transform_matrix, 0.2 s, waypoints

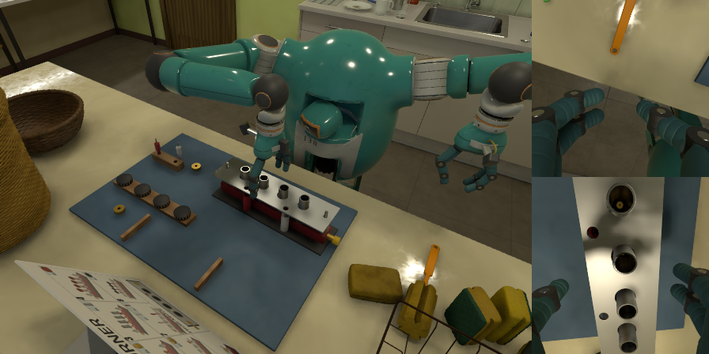R 393 -101 134, -3 0 -100, -96 29 3, 104, tips 0 -62 146, 12 60 147, -12 60 147. L 319 315 190, 0 0 -100, 3 -100 0, 32, tips 0 25 145, 12 -24 147, -12 -24 147. Base. Camera 970 66 683, -71 -21 -67, -31 95 2
right matrix: -0.293 -0.956 -0.034 0.393 -0.956 0.293 0.004 -0.101 0.006 0.033 -0.999 0.134; gripper: 0.104; thumb: 0.000 -0.062 0.146; index: 0.012 0.060 0.147; middle: -0.012 0.060 0.147
left matrix: 0.999 0.033 0.003 0.319 0.033 -0.999 -0.001 0.315 0.003 0.001 -1.000 0.190; gripper: 0.032; thumb: 0.000 0.025 0.145; index: 0.012 -0.024 0.147; middle: -0.012 -0.024 0.147
base: 0.000 0.000 0.000

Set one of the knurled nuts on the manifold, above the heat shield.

right matrix: -0.293 -0.955 -0.035 0.400 -0.956 0.293 0.004 -0.123 0.006 0.035 -0.999 0.144; gripper: 0.105
left matrix: 0.999 0.033 0.003 0.319 0.033 -0.999 0.000 0.314 0.003 0.000 -1.000 0.190
